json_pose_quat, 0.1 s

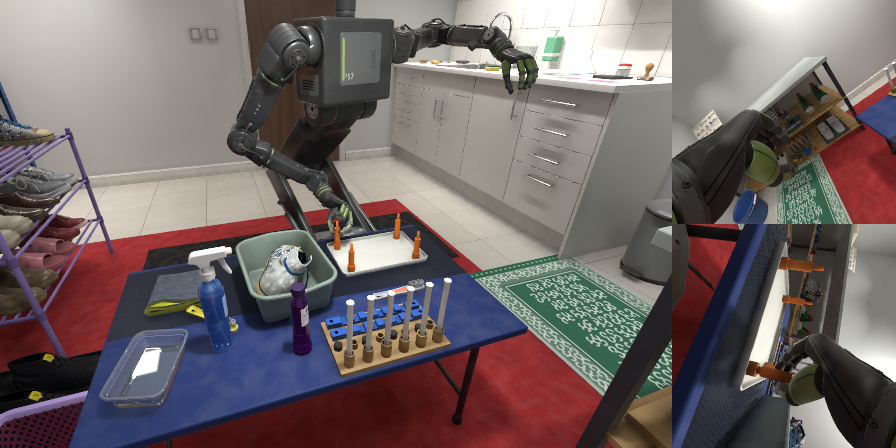R 189 -166 72, 58 -62 -53, 76 65 6, 13, tips 15 33 124, 23 61 125, 6 60 125, -10 42 57, -22 41 52. L 393 412 499, 36 -14 -92, -85 35 -39, 30, tips 15 -24 124, 21 -69 126, 4 -70 125, -13 -71 121, -27 -72 110. Base. Camera 980 -777 631, -70 54 -47, 61 79 0
{"right": {"position": [0.189, -0.166, 0.072], "rotation": [0.451, 0.379, 0.788, -0.179], "gripper": 0.013, "thumb": [0.015, 0.033, 0.124], "index": [0.023, 0.061, 0.125], "middle": [0.006, 0.060, 0.125], "ring": [-0.010, 0.042, 0.057], "little": [-0.022, 0.041, 0.052]}, "left": {"position": [0.393, 0.412, 0.499], "rotation": [0.115, -0.548, 0.813, -0.161], "gripper": 0.030, "thumb": [0.015, -0.024, 0.124], "index": [0.021, -0.069, 0.126], "middle": [0.004, -0.070, 0.125], "ring": [-0.013, -0.071, 0.121], "little": [-0.027, -0.072, 0.110]}, "base": [0.000, 0.000, 0.000]}

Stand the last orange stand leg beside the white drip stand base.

{"right": {"position": [0.188, -0.166, 0.067], "gripper": 0.000, "thumb": [0.016, 0.041, 0.122], "index": [0.023, 0.056, 0.124], "middle": [0.006, 0.058, 0.124], "little": [-0.021, 0.040, 0.053]}, "left": {"position": [0.393, 0.411, 0.499], "gripper": 0.031, "index": [0.021, -0.070, 0.126], "middle": [0.004, -0.070, 0.126]}}
